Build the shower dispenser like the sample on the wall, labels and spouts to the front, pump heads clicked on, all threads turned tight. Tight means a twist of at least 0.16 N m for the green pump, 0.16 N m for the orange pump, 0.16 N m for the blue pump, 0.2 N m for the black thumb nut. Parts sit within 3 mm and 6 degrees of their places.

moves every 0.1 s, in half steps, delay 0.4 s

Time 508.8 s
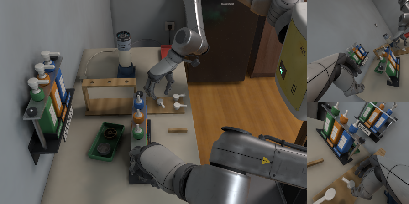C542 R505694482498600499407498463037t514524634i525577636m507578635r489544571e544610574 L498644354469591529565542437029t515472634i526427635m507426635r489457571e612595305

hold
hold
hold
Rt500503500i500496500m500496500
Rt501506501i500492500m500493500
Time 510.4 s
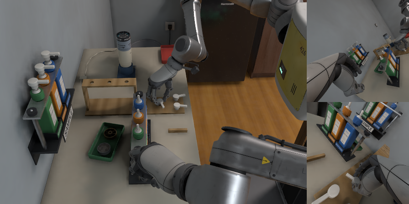C542 R505700482498600499407498463016t516534634i526566636m507567635r489544568e543616574 L497644354469591529565542437029t515472634i526427635m507426635r489457571e612595305

R492434482500466500500t502525491r500501497
R492438478500464500500t502524491i498486495m500489495r500501497
R490442474500462500500t501523491
R490444470500462500500t501523491i498487495m500490495r500501498e504438476
R488446468498462500500t501522492e502432466
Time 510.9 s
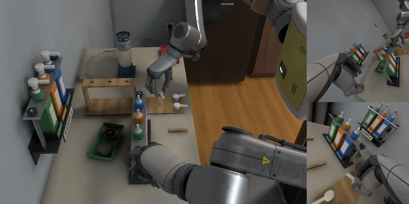C542 R504683479498600499416498446016t516534634i525567636m506567635r489545563e547601574 L498644354469591529565542437029t515472634i526427635m507426635r489457571e612595305

R488448468498462500500t501523492r500501499
R486450466500462500500t501526490i498486495m500489495
R487454464500462500500t501526490
R483456464500464500500t501526490e499420422
R481458464500466502500t501526490e493456440
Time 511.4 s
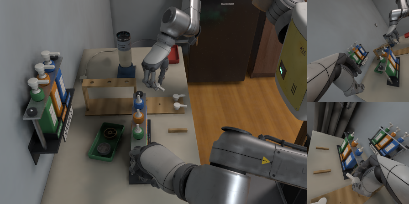C542 R501671471499600498436498423016t516534634i526566635m506566634r489546560e548585567 L498644354469591529565542437029t515472634i526427635m507426635r489457571e612595305

R481462460500464502500t501526490i497486495
R483466458500462500500t501526490
R483470458500462498500t501526490
R481474454500462500500t501526490
R479478448500462500500t501526490
